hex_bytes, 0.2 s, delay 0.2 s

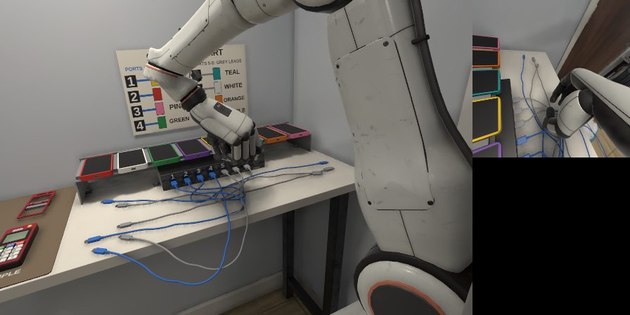R -17 265 657, 2 97 25, 96 6 -28, 4, tips 24 49 155, 26 85 157, 9 62 105, -14 57 94, -30 55 85. Base. Camera 343, -2 36 93, 100 7 0

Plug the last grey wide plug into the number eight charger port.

92A97283977F8399B6F91800800800800800800800800800800800800800800800800800800
